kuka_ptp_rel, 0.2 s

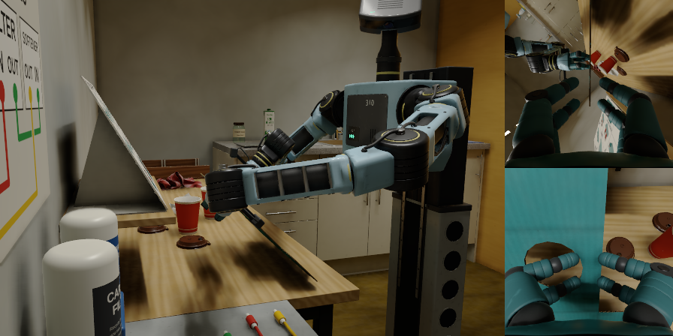R joints 35 37 -58 130 9 -93 155, 477 -108 151, 71 -1 -71, -1 -100 0, 21, tips 19 -18 109, 19 19 108, -19 19 109, -19 -19 109. L joints 68 39 -75 57 -28 86 38, 527 124 217, -25 -94 -24, 72 -1 -70, 27, tips 19 22 131, 19 -21 131, -19 -21 131, -19 22 131. Torso joints 675. Base. Camera 751 1012 415, -30 -94 -15, -95 30 1

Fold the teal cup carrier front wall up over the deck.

R: PTP_REL {A1 0.03, A2 -0.05, A3 0.01, A4 0.00, A5 0.01, A6 -0.06, A7 -0.02}
R: GRIP(5.9)
L: PTP_REL {A1 -0.11, A2 -0.59, A3 0.00, A4 0.73, A5 -0.21, A6 -1.20, A7 0.45}
L: GRIP(19.0)
L: SET_thumb({thumb_x 0.0, thumb_y -2.8, thumb_z -0.2})
L: SET_index({index_x 0.0, index_y 2.9, index_z -0.7})
L: SET_middle({middle_x 0.0, middle_y 2.9, middle_z -0.7})
L: SET_ring({ring_x 0.0, ring_y -2.9, ring_z -0.7})
